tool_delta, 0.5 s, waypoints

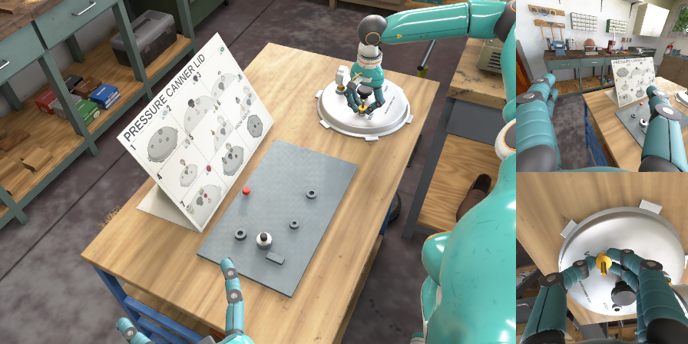R 236 797 927, 1 100 0, -77 1 64, 15, tips 0 -16 145, 12 15 146, -12 16 146. L -138 527 251, -56 7 83, 83 -2 56, 126, tips 0 75 145, 12 -74 147, -12 -74 147. Base. Camera 1709, -5 75 66, 100 7 0

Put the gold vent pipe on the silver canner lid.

R500500503500500500485t500521490i500483494m500484494 L500500500500500500500 B500500500
